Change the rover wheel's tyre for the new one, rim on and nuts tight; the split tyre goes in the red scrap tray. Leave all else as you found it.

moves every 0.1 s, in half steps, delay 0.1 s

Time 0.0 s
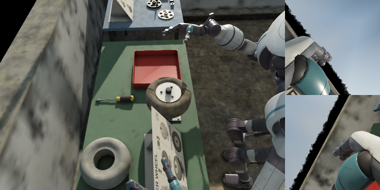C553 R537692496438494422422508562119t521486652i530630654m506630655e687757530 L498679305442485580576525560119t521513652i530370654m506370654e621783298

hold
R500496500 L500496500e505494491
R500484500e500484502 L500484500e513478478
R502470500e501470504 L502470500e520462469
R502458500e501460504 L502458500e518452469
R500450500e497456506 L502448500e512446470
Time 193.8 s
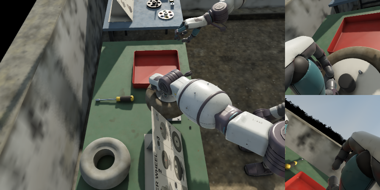C553 R543695492445582487420443481005t524540633i527577635m509554593e672637585 L514717419510599507559500419000t524457633i528428636m509445579e589638305

L498500504500564498500t500499500m500501508
L500502506500574498500m500502509e472540567
L500500508500582498500m499500507
L500500506498592498500m499499505
L502502506498600498500e457508635
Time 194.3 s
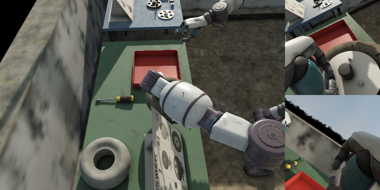C553 R543695492445582487420443481005t524540633i527577635m509554593e672637585 L514717420513599500497500400000t524457633i527426636m509447589e584652319

L504500508498606498500m500500502
L506500506496604498500
L504500506494570498500m500500501e483488608
L502498502494528498500
hold
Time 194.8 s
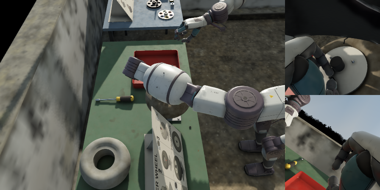C553 R543696492445582487420443481005t524540633i527577635m509554593e672637585 L514717421508599491422501438001t524457633i527426636m508446592e576653351

hold
L500500500498500500500
hold
Lt500498500i500503499
L500502500t500500501i501506499
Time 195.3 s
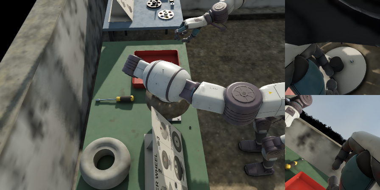C553 R543695492445582487420443481005t524540633i527577635m509554593e672637585 L515717421508599489420500440001t524457633i527426636m508446592e576652353

Lt500500501i501505500
Lt500501500i501505500
L500502500500498500500i500505501
Lt500497498i500502498
Lt500495498m500500497
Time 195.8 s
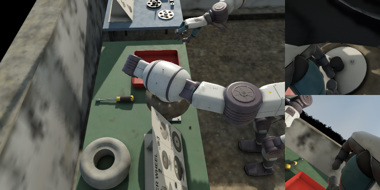C553 R543695492445582487420443481005t524540633i527577635m509554593e672637585 L515717421508599488421500439000t524458633i528432636m508446592e576652353

L498502498t501494499i501502498
Lm500500496
L500500500500498500500t501495499i501505499m500500496
L500502500500482500500i501506498m500500496
L498502498500444500500t501494498i501506497m500500496
